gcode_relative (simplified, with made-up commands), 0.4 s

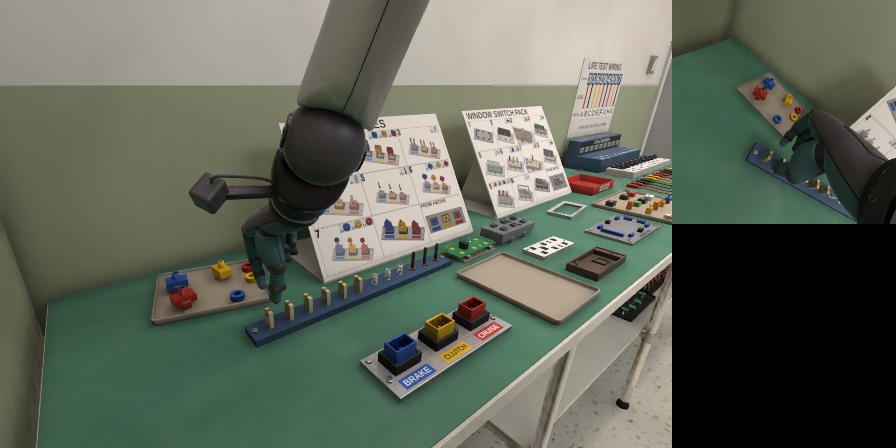R 569 -112 76, 2 -1 -100, 93 -37 2, 13, tips 15 27 125, 15 66 126, 6 44 75, -10 40 66, -21 39 60. Base. Camera 265 191 330, 50 -78 -36, -84 -54 0

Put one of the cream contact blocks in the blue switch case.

G91 G1 X0.6 Y0.7 Z-1.4 A0.0 B0.0 C0.0 S12.8
